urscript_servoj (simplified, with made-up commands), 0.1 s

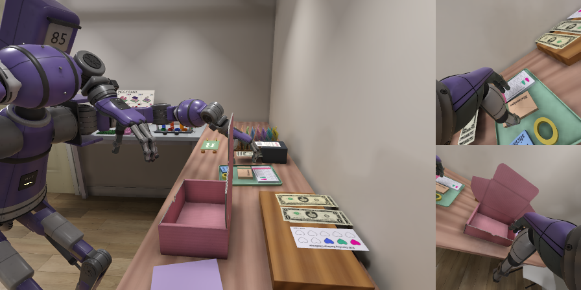R joints 152 25 -82 114 80 -97 88, 485 4 985, 0 0 -100, 100 0 0, 96, tips 15 -12 123, 21 106 124, 4 106 125, -13 107 122. L joints 122 63 -79 84 58 -64 44, 668 405 846, 10 3 -99, -95 -31 -10, 65, tips 15 -7 125, 21 -87 126, 4 -87 125, -12 -87 122. Torso joints 242. Base. Camera 876 -445 1170, -33 90 -29, 94 35 0
right: servoj([2.6443, 0.4288, -1.4366, 1.9915, 1.3986, -1.6889, 1.5391])
right: rq_move(0)
right: set_thumb([0.015, -0.012, 0.123])
right: set_index([0.021, 0.106, 0.124])
right: set_middle([0.004, 0.106, 0.125])
right: set_ring([-0.013, 0.107, 0.122])
left: servoj([2.1296, 1.0928, -1.3707, 1.4666, 1.0174, -1.1097, 0.7710])
left: rq_move(83)
left: set_thumb([0.015, -0.007, 0.125])
left: set_index([0.021, -0.087, 0.126])
left: set_middle([0.004, -0.087, 0.125])
left: set_ring([-0.012, -0.087, 0.122])
set_torso([0.242])
set_base([0.000, 0.000, 0.0000])

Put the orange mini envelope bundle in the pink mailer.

left: servoj([2.0892, 1.0932, -1.3773, 1.4964, 0.9687, -1.0795, 0.8257])
left: rq_move(75)
left: set_thumb([0.015, -0.005, 0.125])
left: set_index([0.021, -0.088, 0.126])
left: set_middle([0.004, -0.088, 0.125])
left: set_ring([-0.012, -0.088, 0.122])
